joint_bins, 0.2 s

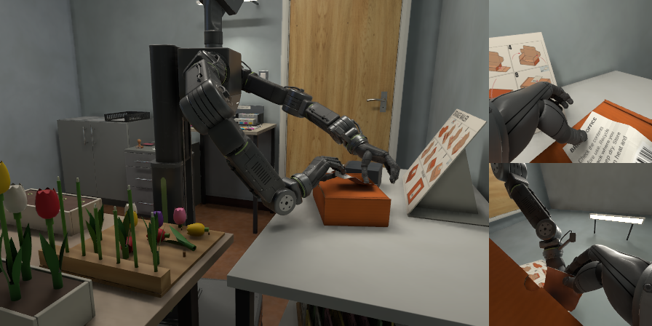R joints 48 74 -104 98 -115 -71 170, 458 -287 165, 82 50 -28, 16 26 95, 0, tips 12 36 104, 18 45 105, 4 46 104, -10 41 101, -23 43 92. L joints 69 -13 -93 51 34 -26 86, 572 -280 149, 1 -60 -80, -94 26 -21, 52, tips 13 -7 105, 18 -72 105, 3 -72 105, -10 -72 102, -23 -75 92. Torso joints 727. Base. Camera 341 -1261 413, -14 96 -23, 99 14 0

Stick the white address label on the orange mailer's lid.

128 128 128 127 128 128 128 0 128 128 128 128 128 128 128 128 128 128 128 128 128 128 128 126 126 128 123 129 131 126 164 128 128 128 128 128 128 128 128 128 128 128 128 128 128 128 128 128 128 128
